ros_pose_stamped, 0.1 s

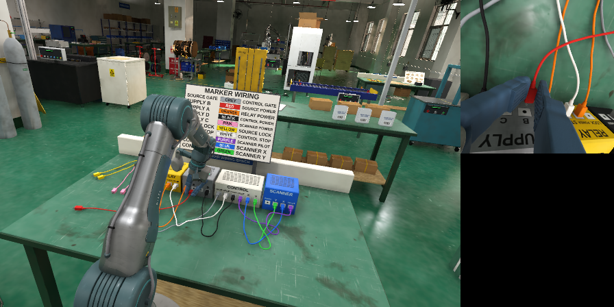R 613 -65 849, 5 24 -97, 21 95 25, 13. Base. Camera -337 -197 1481, 91 -3 -41, 0 -100 8
pose: {position: {x: 0.6129, y: -0.0649, z: 0.8487}, orientation: {x: 0.106, y: 0.987, z: 0.123, w: 0.013}}
gripper: {position: 0.0130}
base: {forward: 0.0000, left: 0.0000, turn_left: 0.000}

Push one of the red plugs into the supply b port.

pose: {position: {x: 0.6170, y: -0.0652, z: 0.8484}, orientation: {x: 0.106, y: 0.987, z: 0.123, w: 0.013}}
gripper: {position: 0.0000}
base: {forward: 0.0002, left: 0.0000, turn_left: 0.000}
